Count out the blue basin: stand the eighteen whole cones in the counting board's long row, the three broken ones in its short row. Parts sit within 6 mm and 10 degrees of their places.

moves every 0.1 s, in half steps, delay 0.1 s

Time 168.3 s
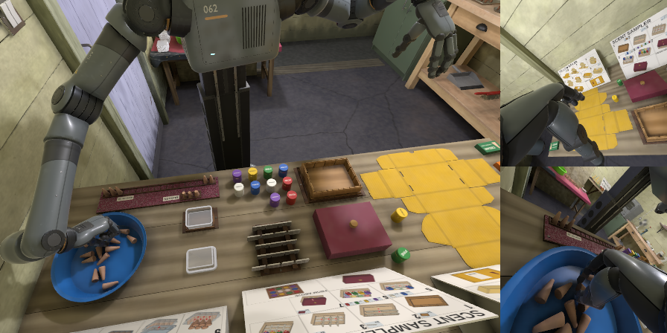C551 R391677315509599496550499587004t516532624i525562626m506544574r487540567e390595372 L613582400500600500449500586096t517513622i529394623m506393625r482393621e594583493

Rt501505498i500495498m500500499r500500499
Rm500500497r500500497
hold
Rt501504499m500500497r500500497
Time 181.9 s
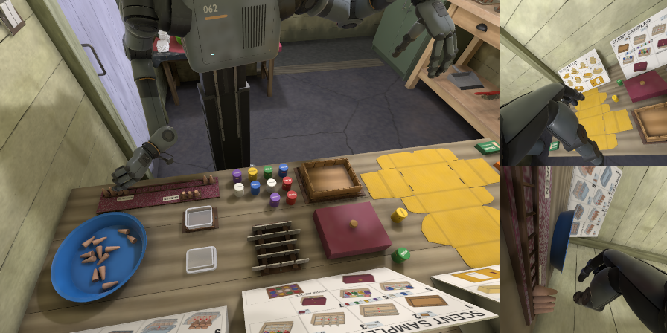C551 R391660353413536466524470408009t517529624i525565625m506544575r487540567e401600462 L613582400501600500449500586096t517513622i529394623m506393625r482393621e594583493

R501484418520506441500e528548468
R501494423519506444500e485538439
R501498423518504442500e450524419
R499502419520504439500e437514406
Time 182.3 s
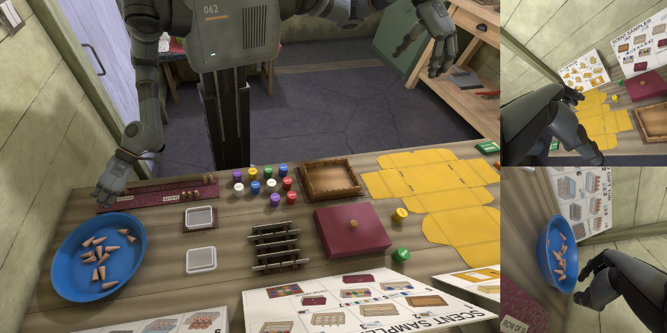C551 R392656335437575479507478403009t517529624i525565625m506544575r487540567e404608455 L613582400500600500449500586096t517513622i529394623m506393625r482393621e594583493

R502514414523506436500e437508396
R501530408522508429500e446504386
R502546420517506438500e468504403
R501560446512504457500
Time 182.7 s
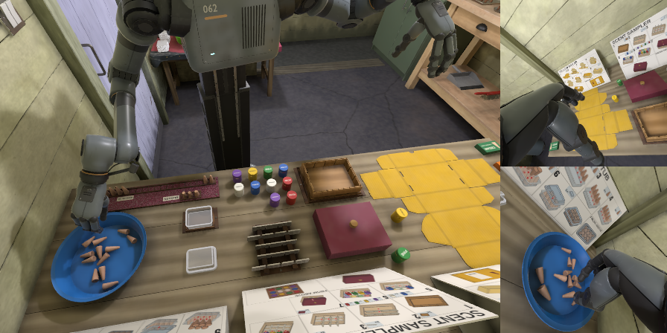C551 R392660317479598494495493400009t517529624i525565625m506544575r487540567e391610432 L613582400500600500449500586096t517513622i529394623m506393625r482393621e594583493

R501560474506504476500
R502546493
R501528502
hold
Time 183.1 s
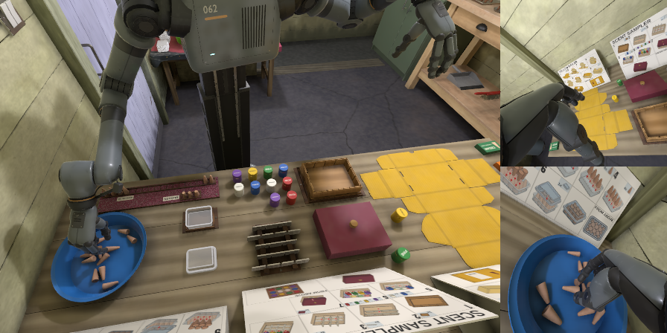C551 R393672309500600500492500400009t517529624i525565625m506544575r487540567e390612422 L613582400500600500449500586096t517513622i529394623m506393625r482393621e594583493

hold
hold
hold
R500500500
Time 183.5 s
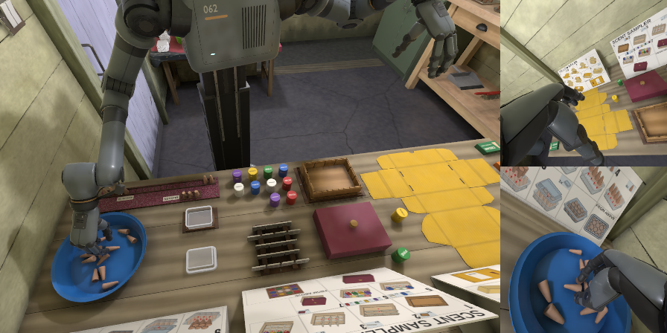C551 R393673309500600499491499400009t517529624i525565625m506544575r487540567e391613422 L613582400500600500449500586096t517513622i529394623m506393625r482393621e594583493

R500502500500498500500
R499508498499494498500
R499512498
R499512498500498500500
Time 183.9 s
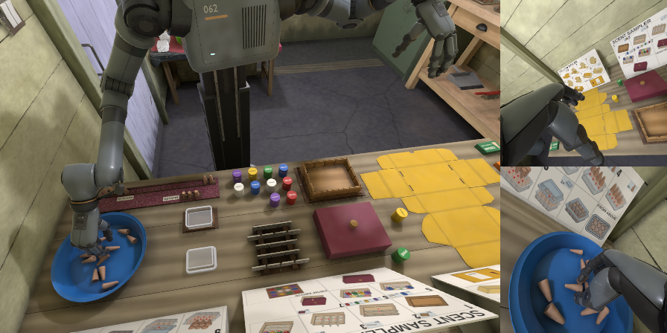C551 R393674309501600499494499400009t517529624i525565625m506544575r487540567e390612422 L613582400500600500449500586096t517513622i529394623m506393625r482393621e594583493

R502510499
R500510500
R500510500
R500512500
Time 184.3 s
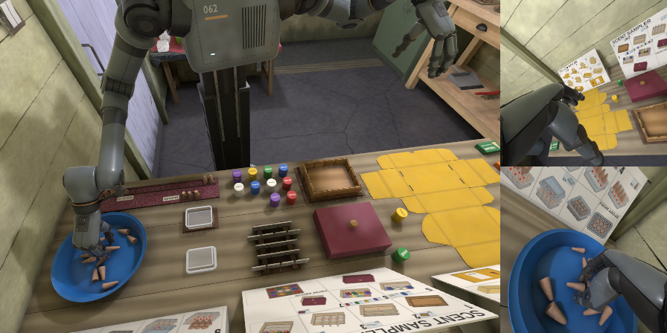C551 R393677309501600499494499400009t517529624i525565624m506544575r487540567e391613421 L613582400500600500449500586096t517513622i529394623m506393625r482393621e594583493

R500512500
R500510500
R500500500
hold
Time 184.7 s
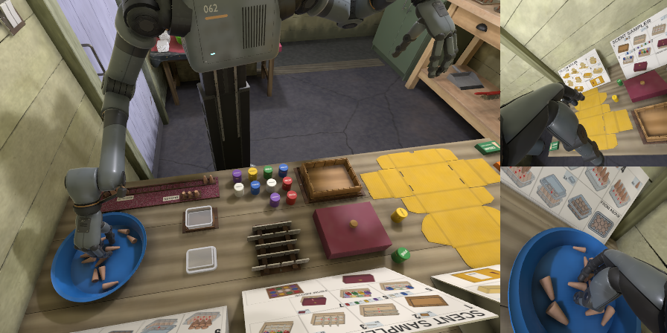C551 R393678309501600499494499400009t517529624i525565624m506544575r487540567e391613421 L613582400500600500449500586096t517513622i529394623m506393625r482393621e594583493

hold
R498500501
R499500503
hold
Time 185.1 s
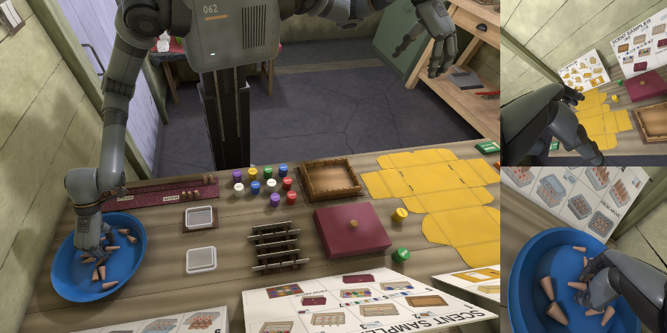C551 R393678309501600499494499400009t517529624i525565624m506544575r487540567e391613421 L613582400500600500449500586096t517513622i529394623m506393625r482393621e594583493

Rt500505500i500497501
Rt500506500
Rt500506500i500495500
Rt500506500i500493500
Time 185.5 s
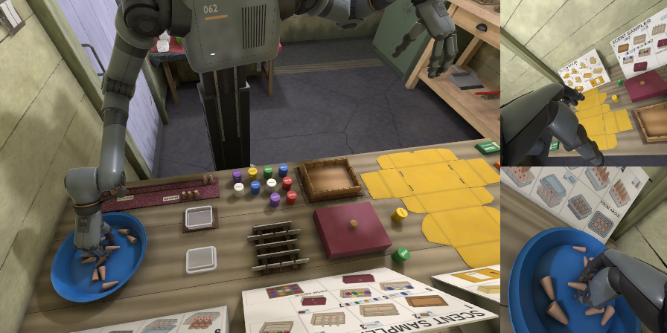C551 R393678309501600499494499400004t517533624i525562625m506544575r487540567e391613421 L613582400500600500449500586096t517513622i529394623m506393625r482393621e594583493

R500500500t500505500i500493500
Rt500503499i500497499
Ri500497498m500500498r500500498
Rm500500497
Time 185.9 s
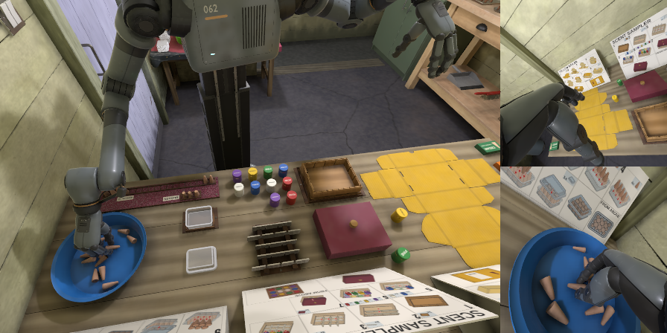C551 R393678309501600499494499400000t517535624i525559626m506544575r487540567e391613421 L613582400500600500449500586096t517513622i529394623m506393625r482393621e594583493

Rr500500497
Ri500498499
hold
R501498502
R503498507
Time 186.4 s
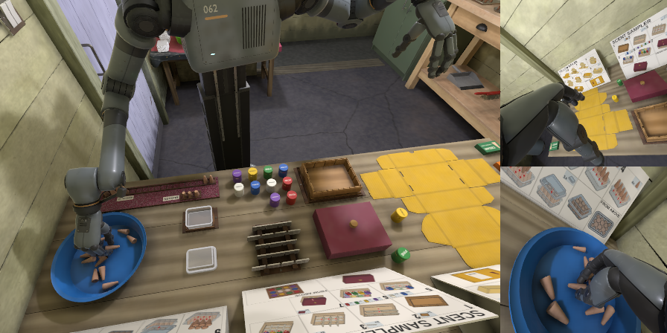C551 R393678309501600499494499400000t516535624i525559625m506544572r487540564e391613421 L613582400500600500449500586096t517513622i529394623m506393625r482393621e594583493

R507498512500504500500
R512498519500510500500
R512498521500514500500
R511500517500514500500
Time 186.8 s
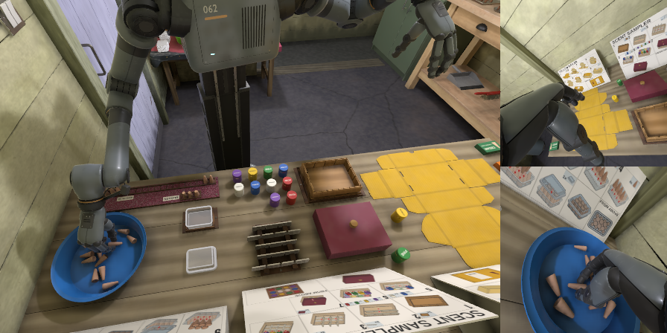C551 R395677312501600499489499401000t516535624i525559625m506544572r487540564e393614424 L613582400501600500449500586096t517513622i529394623m506393625r482393621e594583493

R507500512501510502500
hold
hold
hold
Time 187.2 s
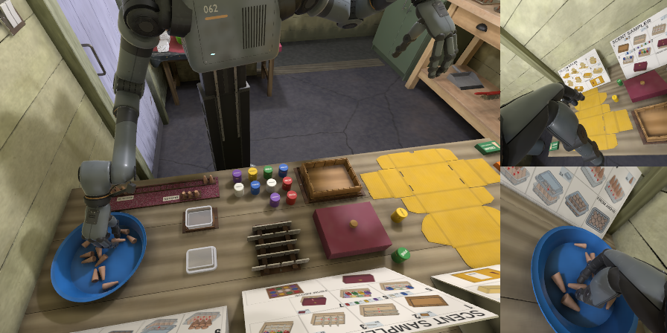C551 R396677314500600500484500401000t516535624i525559625m506544572r487540564e397616427 L613582400500600500449500586096t517513622i529394623m506393625r482393621e594583493

Ri500499500m500500499
Rt500501500m500500499
Rt500499500i500501500m500500501
Rt500498500i500501500m500500501
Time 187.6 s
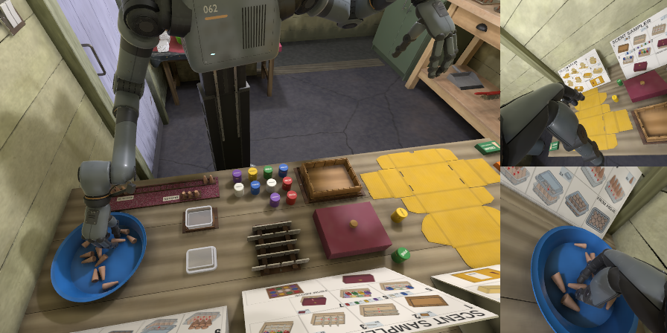C551 R396677314500600500484500401001t516535624i525560625m506544571r487540564e397616427 L613582400500600500449500586096t517513622i529394623m506393625r482393621e594583493

Rt500497500i500502500
Rt500494500i500504500r500500501
Ri500503500m500500501r500500502
Rm500500502
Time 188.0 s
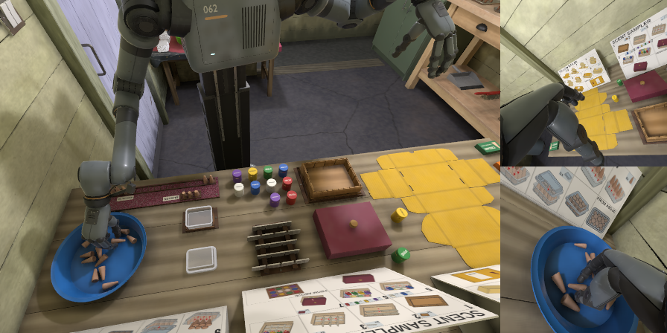C551 R396677314500600500484500401007t516530624i525563625m506544572r487540564e397616427 L613582400500600500449500586096t517513622i529394623m506393625r482393621e594583493

Rm500500502r500500502
hold
Rm500500501
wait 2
R491498499502492499500t501500500
R483498496504484499500
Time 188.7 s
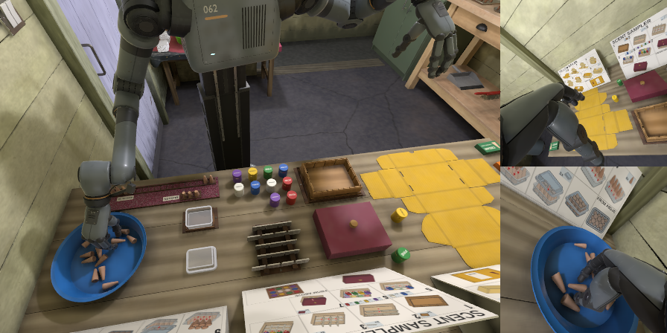C551 R396677314500600500484500401009t516528624i525564625m506544575r487540566e397616427 L613582400500600500449500586096t517513622i529394623m506393625r482393621e594583493

R486498497502488499500
hold
R500500500
hold
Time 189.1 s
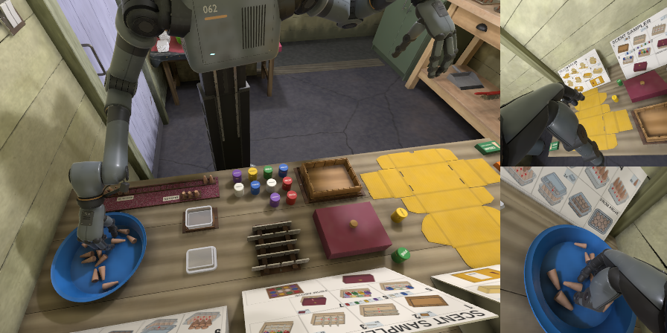C551 R393677314500600501491501400009t517528624i525564625m506544575r487540566e392613426 L612582400501600500449500586096t517513622i529394623m506393625r482393621e594583493

hold
R496504500502502499500
R493506498503504501500
R495504498
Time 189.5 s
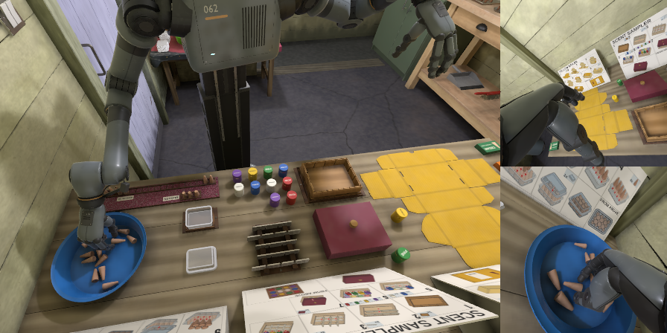C551 R393677314500600501491501400009t517528624i525564625m506544575r487540566e392613425 L613582400500600500449500586096t517513622i529394623m506393625r482393621e594583493

hold
hold
Rt500504500i500497500
Rt500506500i500495500
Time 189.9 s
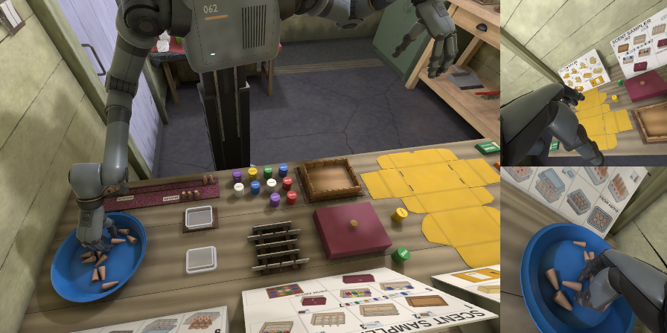C551 R392678313500600502490502401009t517528624i525564625m506544575r487540566e393613425 L613582400500600500449500586096t517513622i529394623m506393625r482393621e594583493

Ri500495500
Rt500501500i500498500
Rt501504498i500496498m500500499r500500499
Rm500500497r500500498
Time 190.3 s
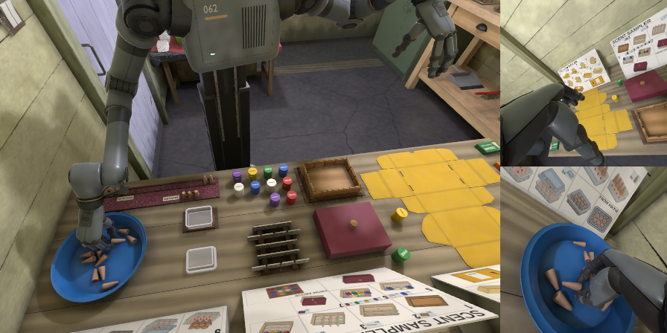C551 R392678313500600502490502401005t517531624i525561626m506544575r487540566e393613425 L613582400500600500449500586096t517513622i529394623m506393625r482393621e594583493

R500502500t500506499i499495499r500500497
Rm500500497
R500502500
Rm500500498r500501498
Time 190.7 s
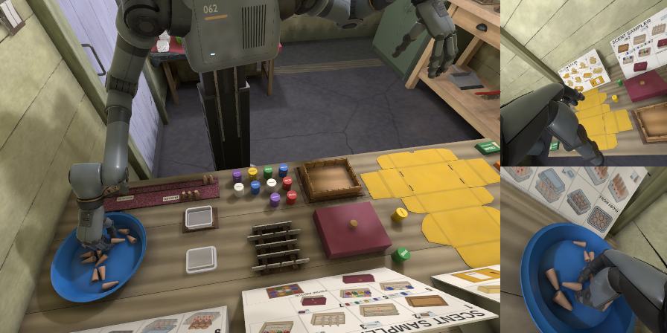C551 R392678313500600502490502401004t516532624i525560625m506544572r487540564e393613425 L613582400500600500449500586096t517513622i529394623m506393625r482393621e594583493

hold
hold
R500498500
R500490500
R498476501
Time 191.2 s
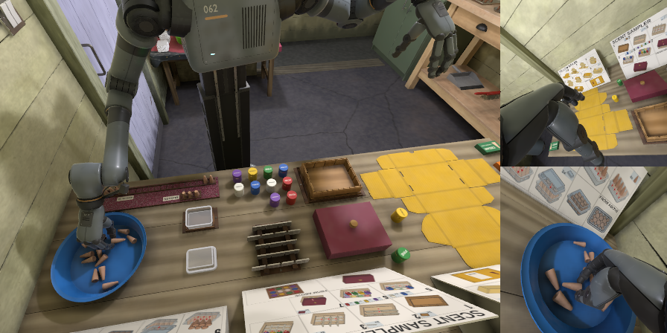C551 R393678314500600502490502401003t516532624i525560626m506544570r487541562e393613425 L613582400500600500449500586096t517513622i529394623m506393625r482393621e594583493

R499460503t502505498
R508442516
R519432538500502500500
R535450575500504500500
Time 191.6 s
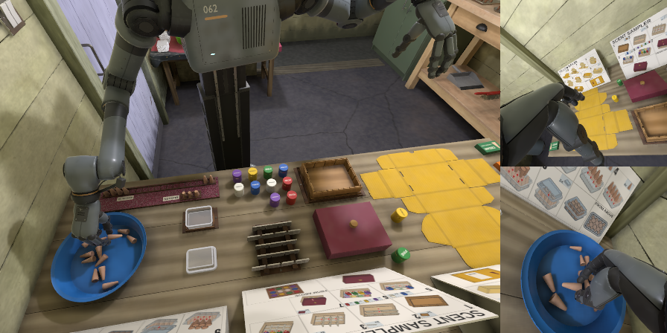C551 R393669315500600502490502401003t516532624i525560626m506544570r487541562e390611427 L613582400500600500449500586096t517513622i529394623m506393625r482393621e594583493

R551478605500506500500
R557504617499508498500
R555524612499506498500
R538548578500504500500
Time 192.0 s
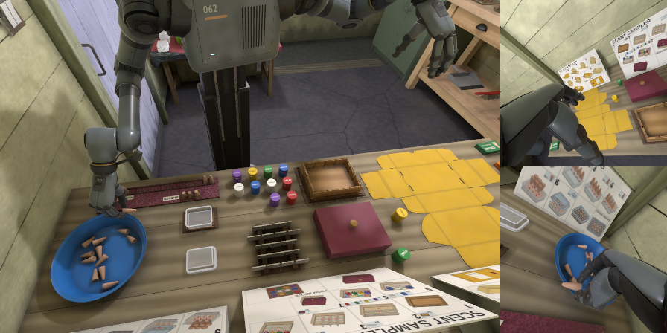C551 R403663335500600501485501401003t516532623i525560626m506544570r487541562e397608447 L613582400501600500449500586096t517513622i529394623m506393625r482393621e594583493

R523564543
R511560517502502499500
R502542506
R500522500
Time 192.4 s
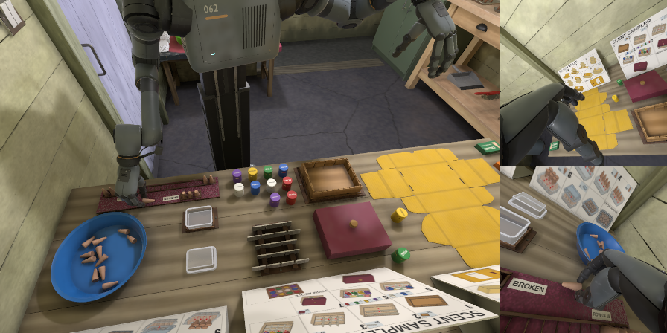C551 R409675347500600501483501401003t516532623i525560626m506544570r487541562e407608457 L613582400500600500449500586096t517513622i529394623m506393625r482393621e594583493

hold
hold
hold
Rt502504500
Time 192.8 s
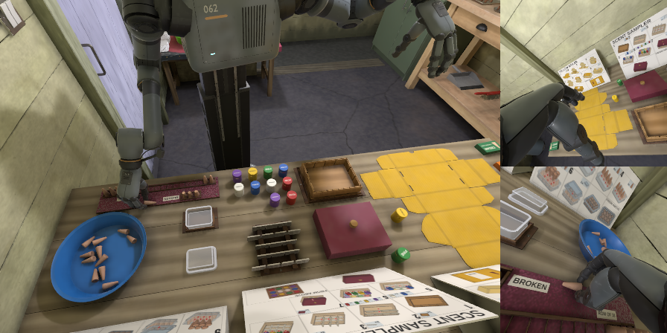C551 R409677347500600501483501401003t516532623i525560626m506544570r487541562e407608457 L613582400500600500449500586096t517513622i529394623m506393625r482393621e594583493

Rt501501500i500499500
Rt500499500i500501500
Ri500502500
Rt500498500i500502500
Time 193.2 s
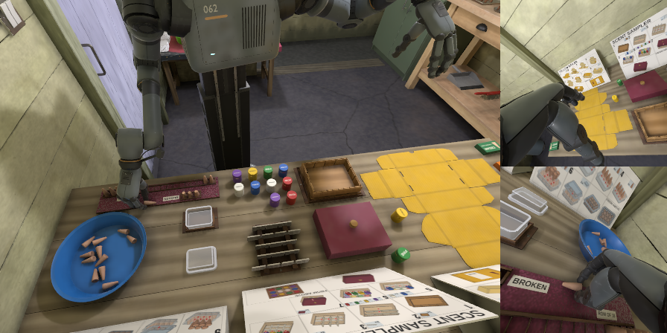C551 R409677347500600502483502401005t516531624i525561626m506544570r487541562e407608457 L613582400500600500449500586096t517513622i529394623m506393625r482393621e594583493

Rt500497500i500503500
Rt500496500
hold
Rt500496500
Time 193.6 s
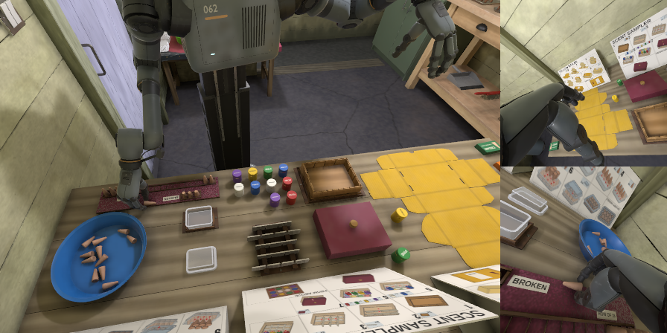C551 R409677347500600502483502401008t516529623i525564626m506544570r487541562e407608457 L613582400500600500449500586096t517513622i529394623m506393625r482393621e594583493

hold
hold
hold
R511500500504498533500e512512491
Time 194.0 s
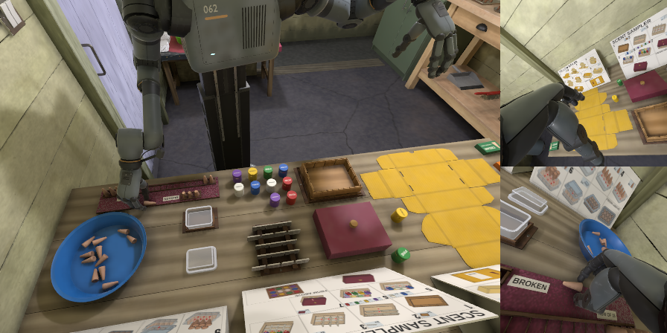C551 R409677347500600502483502401011t516526623i525565626m506544570r487541562e407608457 L613582400500600500449500586096t517513622i529394623m506393625r482393621e594583493

R520502503507496568500e512522476
R526504501508494583500t500499500e511530462
R528506500509490584500t500499500e518536452
R523506498507490568500
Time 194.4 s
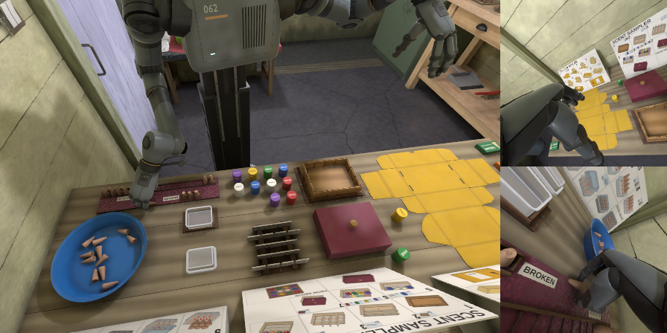C551 R412677347454588506487500401011t516527623i525565626m506544570r487541562e409612452 L613582400500600500449500586096t517513622i529394623m506393625r482393621e594583493

R515506499503492546500t500500501i500501500
R507504502501496525500t500502500m500500503r500499502
R503500501501498508500i500500499m500500504r500499504
R500500500
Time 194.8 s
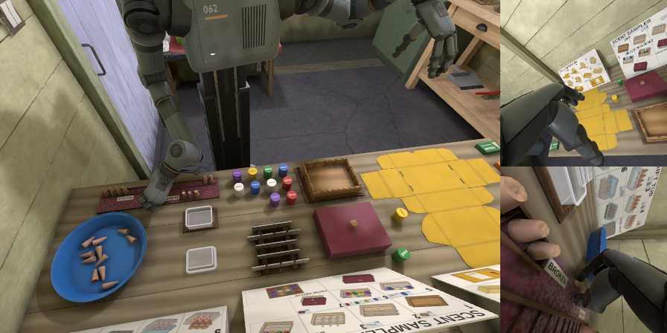C551 R414678347429570505492499400011t516527623i525565626m506544571r487540563e412617446 L613582400500600500449500586096t517513622i529394623m506393625r482393621e594583493

Rm500500502
Rr500500501
Rm500500501r500500501
Ri500498500m500500501
R501500497500502500500t501504500i500496500
R502500495499506498500i500496500
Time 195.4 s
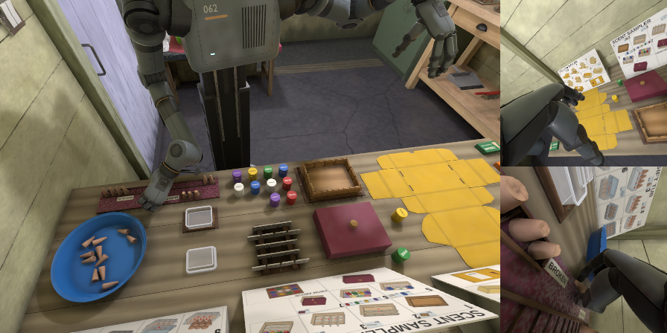C551 R414678347429570505492499400009t516528623i525564625m506544575r487540566e412617446 L613582400500600500449500586096t517513622i529394623m506393625r482393621e594583493

Ri499496500
R502500499t500503500i500495500
Rt500503500i500495500
Rt500503500i500495500
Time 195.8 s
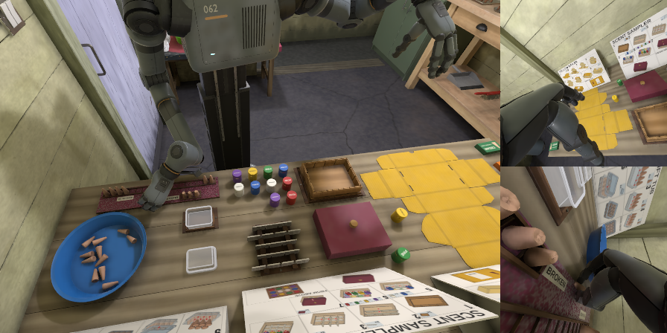C551 R414678347430571506490499401003t517532623i525558625m506544575r487540566e414618445 L613582400500600500449500586096t517513622i529394623m506393625r482393621e594583493

Rt500501500i500498499
R500496500t501502499i500497498m500500498r500500498
R498492501t501504499i500496498m500500497
R498482501t501505499r500500497
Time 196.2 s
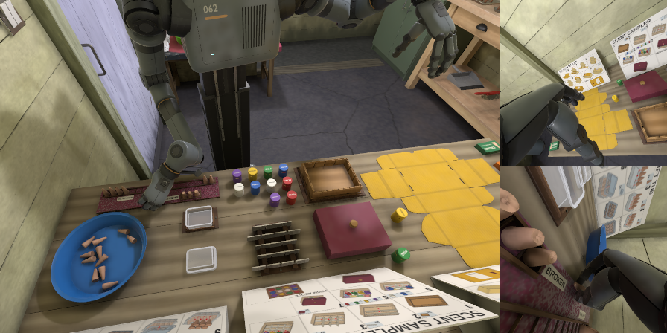C551 R414677347430571506490499401002t517532623i524557624m506544574r487540565e414618445 L613582400500600500449500586096t517513622i529394623m506393625r482393621e594583493

R500468500m500500497
R512452508501504485500e482488509
R527444520500506466500e476480522
R541456529499508447500m500500499r500501499e495476543
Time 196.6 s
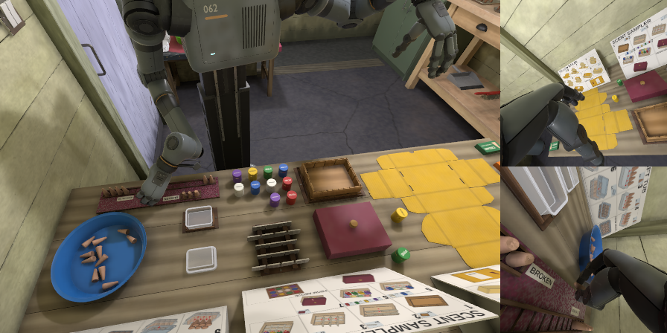C551 R416669348436577507488500401001t517533623i524557625m506544570r487540563e412617446 L613582400500600500449500586096t517513622i529394623m506393625r482393621e594583493

R550476535499510434500e498470550
R555490537497510430500e489462551
R555498537499508430500e481454550
R553500538498506428500e483450551
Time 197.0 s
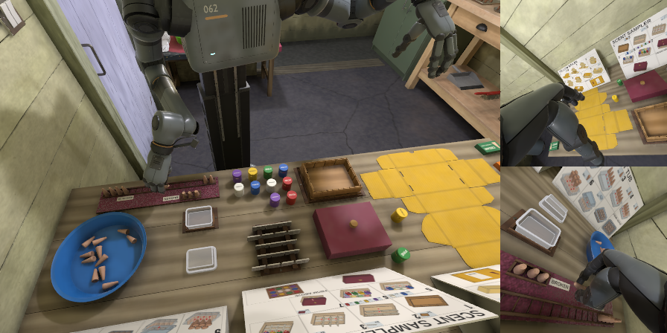C551 R429665356480598509482506402001t517533623i524557625m506544570r487541562e410610457 L613582400500600500449500586096t517513622i529394623m506393625r482393621e594583493

R553504538498504428500e485448551
R557508536498502428500e479448540
R557512536498500428500
R551524534499500434500
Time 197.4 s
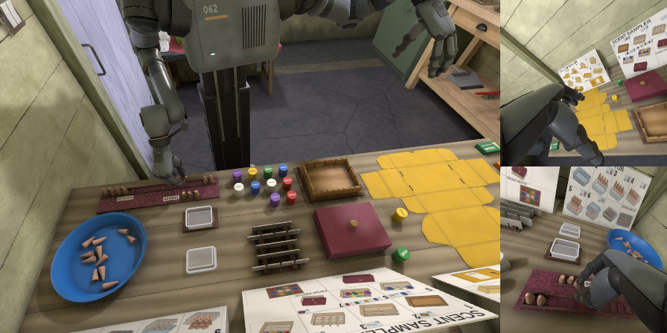C551 R444666364534594508485514402001t517533623i524557625m506544570r487541562e406599467 L613582400500600500449500586096t517513622i529394623m506393625r482393621e594583493

R543536529500500444500
R526538518500500466500
R509532507501500485500
R501520504
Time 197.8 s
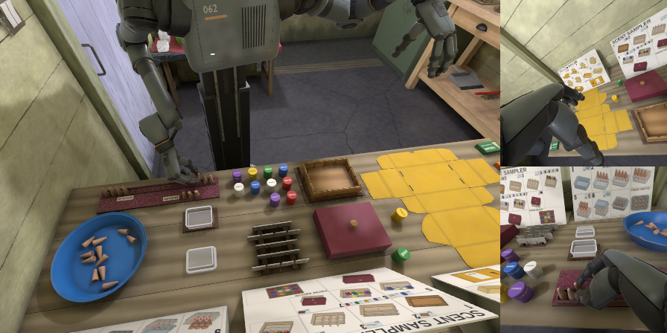C551 R452672369564577507490517402001t517533623i524557625m506544570r487541562e397593466 L612582400501600500449500586096t517513622i529394623m506393625r482393621e594583493

hold
R500502500
hold
hold
R500506500503500501500
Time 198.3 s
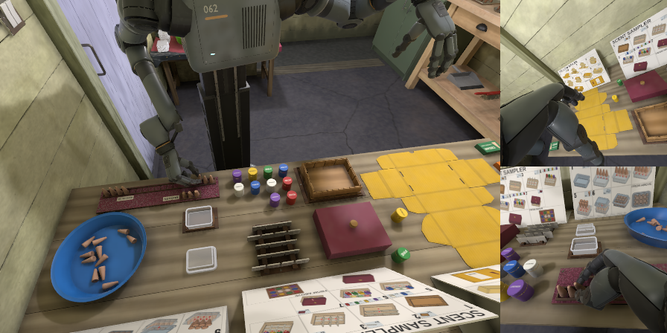C551 R453674369564576508491518402001t517533623i524557625m506544570r487541562e396593464 L613582400500600500449500586096t517513622i529394623m506393625r482393621e594583493

R503510501504500500500
R503514501504500500500
R500514500
R500508500
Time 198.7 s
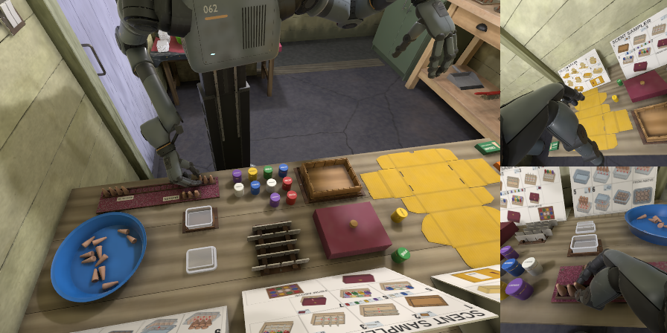C551 R453676369564576509491520402001t517533623i524557625m506544570r487541562e396595464 L613582400500600500449500586096t517513622i529394623m506393625r482393621e594583493

hold
hold
Rt500502500i500498500
Rt500499500i500499500
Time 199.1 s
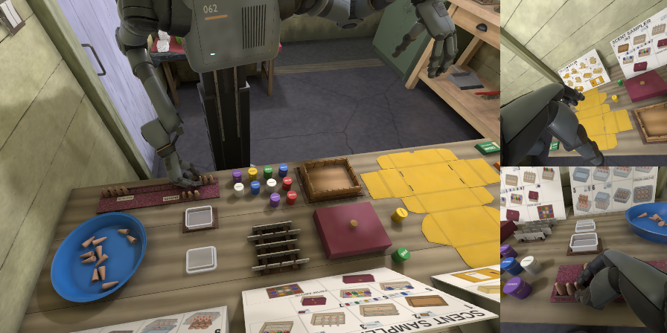C551 R453677369564576510491520403001t517533623i524557625m506544570r487541562e396595463 L613582400501600500449500586096t517513622i529394623m506393625r482393621e594583493

Ri500501500
Rt500498500i500502500
Rt500498500i500503500
Rt500497500i500503500
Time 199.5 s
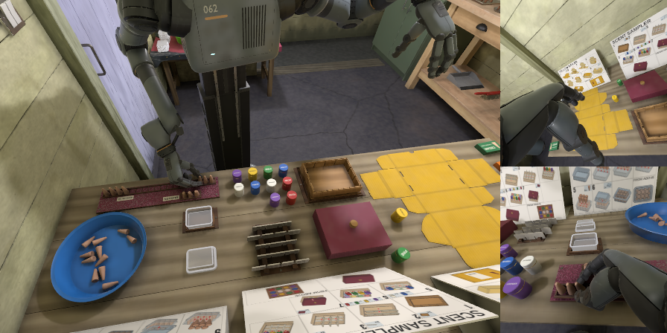C551 R453677369564576510490520403003t516531624i525558625m506544570r487541562e396595463 L613582400500600500449500586096t517513622i529394623m506393625r482393621e594583493

Ri500504500m500500501r500500501
Ri500504500m500500503r500499503
Rm500500504
Rr500500503
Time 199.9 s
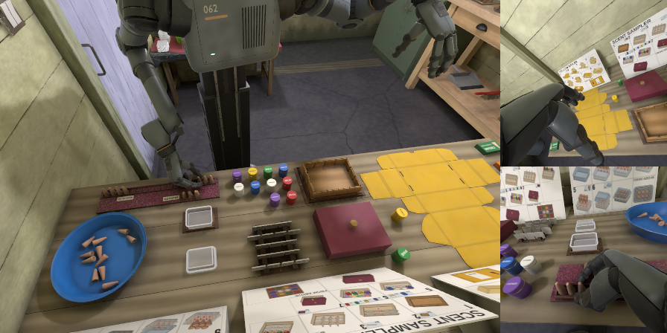C551 R453677369564576510491520403008t516529624i525563625m506544571r487541563e397595463 L613582400500600500449500586096t517513622i529394623m506393625r482393621e594583493

Rm500500502r500500502
hold
Rm500500501
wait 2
R500484500
R500468500
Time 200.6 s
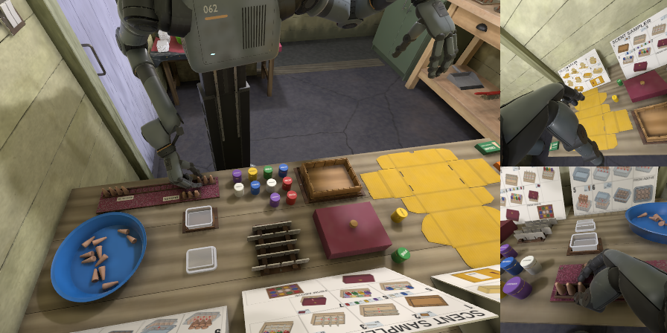C551 R453677369564576510490520403009t516528624i525564625m506544575r487540567e397595463 L613582400500600500449500586096t517513622i529394623m506393625r482393621e594583493

R499462498
R493464494
R473462469499504503500
R451464444499508503500
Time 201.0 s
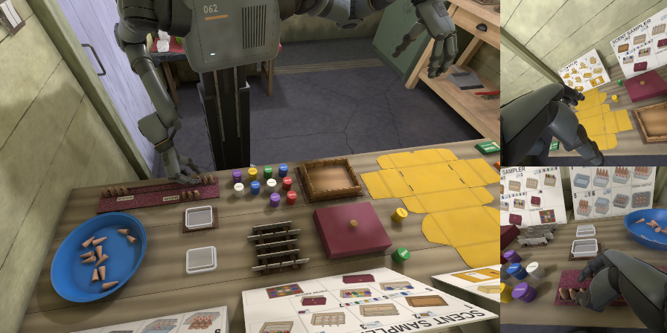C551 R452669369564576509490520403009t516528624i525564625m506544575r487540567e395592465 L613582400500600500449500586096t517513622i529394623m506393625r482393621e594583493

R437472423500512504500
R429482414500516506500
R423490409498518507500
R425492411499520509500
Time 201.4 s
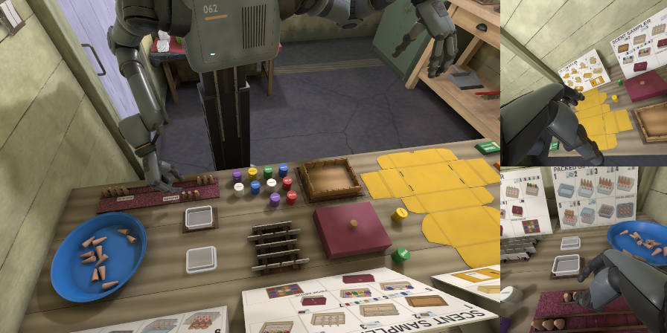C551 R439663353562579504481519404009t516528624i525564625m506544575r487540567e390595458 L613582400500600500449500586096t517513622i529394623m506393625r482393621e594583493

R425496411499522509500
R425498409500524511500
R425500409500526511500
R425500411501532513500
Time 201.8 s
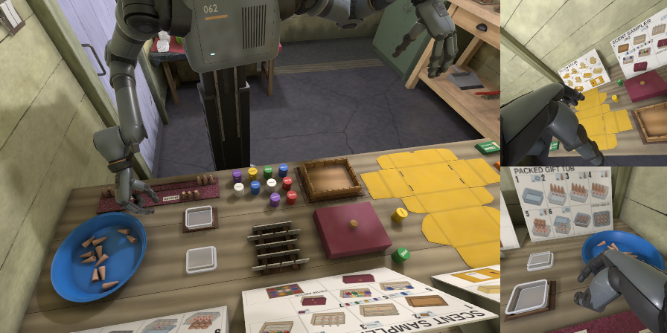C551 R422662333557582494465517408009t516528624i525564625m506544575r487540567e389603446 L613582400500600500449500586096t517513622i529394623m506393625r482393621e594583493

R437504423503542518500
R455510442504550522500
R478532470503546520500
R496552491503536514500
